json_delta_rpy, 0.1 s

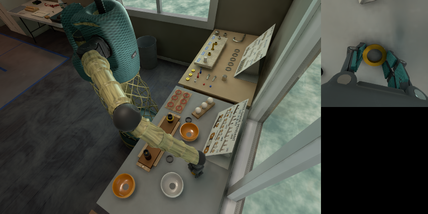R 810 -426 19, 0 0 -100, 83 -55 0, 57. Base. Camera 828 -752 1144, -33 51 -80, 90 43 -10

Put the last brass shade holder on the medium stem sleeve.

{"arm": {"position": {"x": -5.3, "y": -0.9, "z": 12.9}, "grip": 0.42}}
